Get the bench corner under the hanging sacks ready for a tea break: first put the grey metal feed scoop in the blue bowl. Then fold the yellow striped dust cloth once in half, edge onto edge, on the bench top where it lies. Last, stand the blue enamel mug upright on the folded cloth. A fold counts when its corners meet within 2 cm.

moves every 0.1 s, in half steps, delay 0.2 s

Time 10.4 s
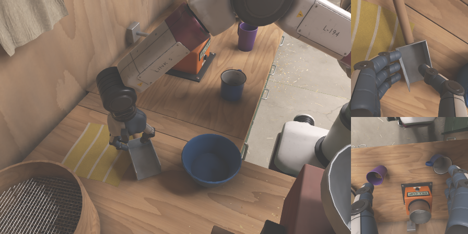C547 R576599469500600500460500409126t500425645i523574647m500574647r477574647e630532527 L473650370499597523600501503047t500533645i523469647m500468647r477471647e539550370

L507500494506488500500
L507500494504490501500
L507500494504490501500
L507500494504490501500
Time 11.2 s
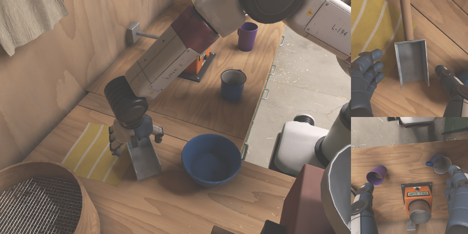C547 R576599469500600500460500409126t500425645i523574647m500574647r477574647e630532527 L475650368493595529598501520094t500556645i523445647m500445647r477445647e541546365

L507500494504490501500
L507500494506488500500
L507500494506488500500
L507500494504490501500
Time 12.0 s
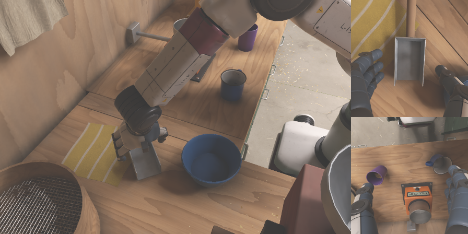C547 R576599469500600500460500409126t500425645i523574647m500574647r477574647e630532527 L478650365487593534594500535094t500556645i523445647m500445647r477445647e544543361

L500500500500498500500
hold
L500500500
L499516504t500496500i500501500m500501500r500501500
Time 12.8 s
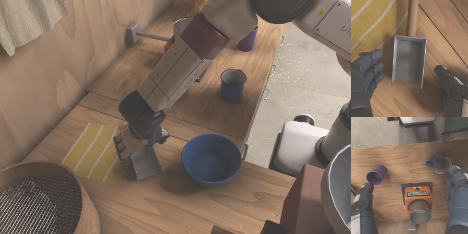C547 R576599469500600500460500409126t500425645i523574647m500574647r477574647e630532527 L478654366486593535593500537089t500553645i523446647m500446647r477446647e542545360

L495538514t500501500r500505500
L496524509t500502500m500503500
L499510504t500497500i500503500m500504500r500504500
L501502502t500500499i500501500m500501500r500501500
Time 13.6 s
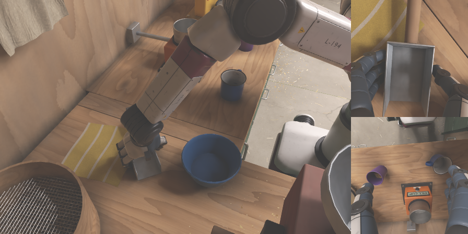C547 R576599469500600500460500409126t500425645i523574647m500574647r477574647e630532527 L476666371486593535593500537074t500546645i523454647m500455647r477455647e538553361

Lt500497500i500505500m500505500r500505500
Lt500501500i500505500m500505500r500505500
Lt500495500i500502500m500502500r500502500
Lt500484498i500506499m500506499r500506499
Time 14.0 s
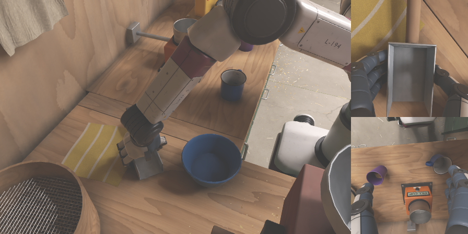C547 R576599469500600500460500409126t500425645i523574647m500574647r477574647e630532527 L476666371486593535593500537070t500547645i523459647m500459647r477460647e538553361

Lt500474496i500510499m500510499r500510499
L500484500t500474495i500512498m500512498r500512498
L500456500t500474495i500514498m500514498r500514498
L498434501m500515498r500515498e523458517
L500426500
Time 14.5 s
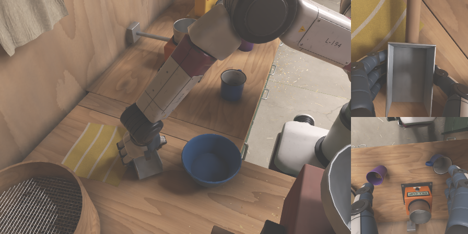C547 R576599469500600500460500409126t500425645i523574647m500574647r477574647e630532527 L476664370486593535593500537067t500543645i523459647m500459647r477460647e538552361

L500444500
L500470500
hold
hold
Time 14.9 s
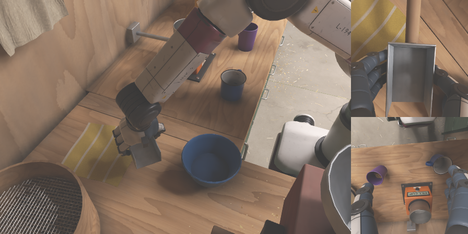C547 R576598469500600500460500409126t500425645i523574647m500574647r477574647e630532527 L476650371486593535593500537066t500543645i523459647m500459647r477460647e543544364

hold
L521492494506514498500
L543486491514526498500
L553482490516532498500
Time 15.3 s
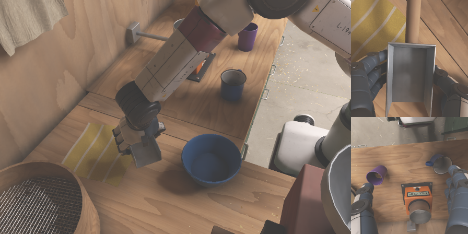C547 R576599469500600500460500409126t500425645i523574647m500574647r477574647e630532527 L478650370488592536594499534066t500543645i523459647m500459647r477460647e543543363

L554484492516532498500
L554484492516532498500
L553482490516532498500
L553482490516532498500
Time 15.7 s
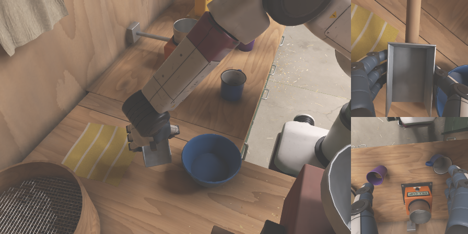C547 R576599469500600500460500409126t500425645i523574647m500574647r477574647e630532527 L489647369498588548599496511066t500543645i523459647m500459647r477460647e547540351

L554484492516532498500e508498467
L554484492515534496500
L553482490515534496500
L553484490516532498500
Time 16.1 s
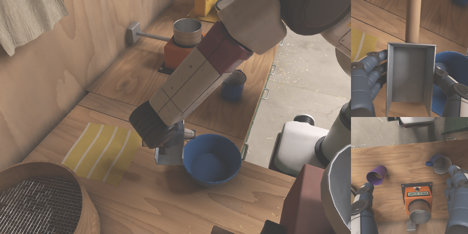C547 R576598469500600500460500409126t500425645i523574647m500574647r477574647e630532527 L501643367511582557599495487066t500543645i523459647m500459647r477460647e549538344

L552484493516532498500
L552484493515532496500
L552482493515532496500
L552484493516532498500
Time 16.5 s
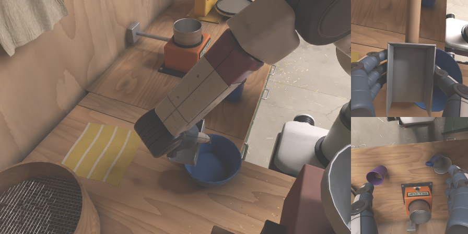C547 R576599469500600500460500409126t500425645i523574647m500574647r477574647e630532527 L512639366526575561593496464066t500543645i523459647m500459647r477460647e552538337

L552486493516532498500
L546492494515532496500
L540504494515532496500
L530530494510522497500
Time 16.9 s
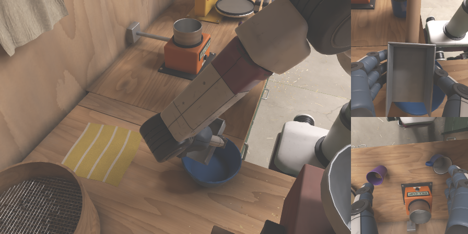C547 R576599469500600500460500409126t500425645i523574647m500574647r477574647e630532527 L523636364542567561583501444066t500543645i523459647m500459647r477460647e553539332

L520552497
L510572499e472542497
L504580499e468550498
L500568500e473546499
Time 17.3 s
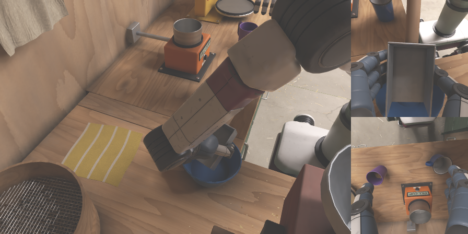C547 R576599469500600500460500409126t500425645i523574647m500574647r477574647e630532527 L528646364548564560577502436066t500543645i523459647m500459647r477460647e549546331

L500546500t500481498i500511499m500511499r500511499e482532501
L500522500t500493500i500504500m500504500r500504500
Lt500501500i500499500m500499500r500499500
Lt500502500i500498500m500498500r500498500
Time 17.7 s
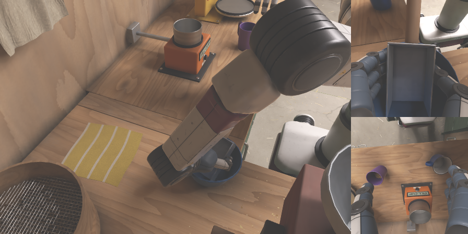C547 R576599469500600500460500409126t500425645i523574647m500574647r477574647e630532527 L528656364548564560577502436067t500544645i523459647m500459647r477459647e545553331

Lt500503500i500497500m500497500r500497500
Lt500504500i500496500m500496500r500496500
Lt500510500i500491500m500491500r500490500
Lt500507500
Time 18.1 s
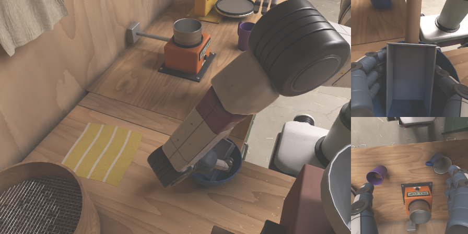C547 R576599469500600500460500409126t500425645i523574647m500574647r477574647e630532527 L528657364548564560577502436073t500547645i523456647m500456647r477456647e545553331

Lr500494500
hold
hold
hold
hold
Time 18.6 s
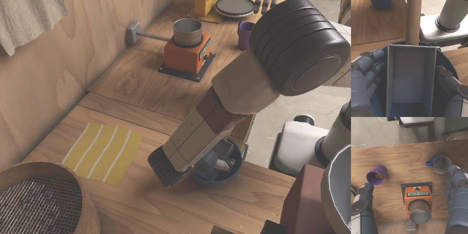C547 R576599469500600500460500409126t500425645i523574647m500574647r477574647e630532527 L528656364548564560577502436087t500553645i523448647m500448647r477449647e545553331

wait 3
L486460487
L470426473501500502500t500492500i500504500m500504500r500503500
L450430474494504508500t500484500i500512500m500512500r500511500
L434464484488508516500t500486500r500511500
L414492496481512522500t500492500i500512500m500512500r500511500
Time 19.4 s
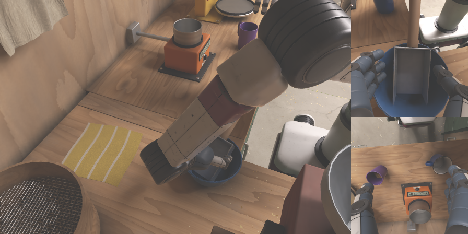C547 R577598469500600500460500409126t500425645i523574647m500574647r477574647e630532527 L522646360547566559576503435078t500548645i523452647m500452647r477452647e548548331

L405508500478512526500t500497500i500512500m500512500r500512500
L402512503477514529500t500498500i500512500m500512500r500512500
L402514503477514529500t500491500i500510500m500506500r500511500
L400516504477512529500t500488500i500505500m500505500r500506500
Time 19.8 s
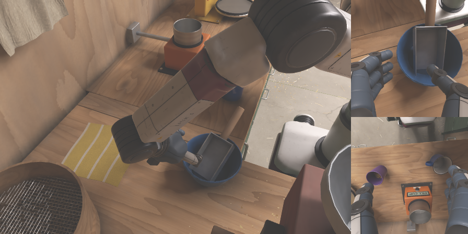C547 R576599469500600500460500409126t500425645i523574647m500574647r477574647e630532527 L503646358539581544569506428056t500540645i523466647m500467647r477466647e543550340

L400518504477512529500t500498500i500501500m500502500r500502500
L402516503477512529500t500492499i500506499m500508499r500506499
L402516503477514529500t500498500i500501500m500501500r500501500
L402516503477514531500t500489498i500505499m500504499r500505499
